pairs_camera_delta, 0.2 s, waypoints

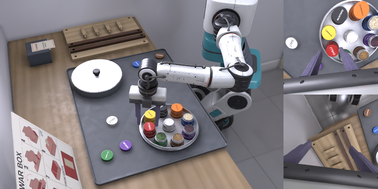R -22 -546 1616, 1 72 69, -25 67 -70, 128. L 24 105 1198, 1 72 69, 99 8 -10, 58. Base. Camera 983, -1 -72 -69

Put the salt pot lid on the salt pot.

R: position x=+0 y=+0 z=+0 | L: position x=-31 y=-9 z=+9 rotation rx=+0.0 ry=+0.1 rz=+0.0 grip=+3 | base forward=+0 left=+0 turn_left=+0.0
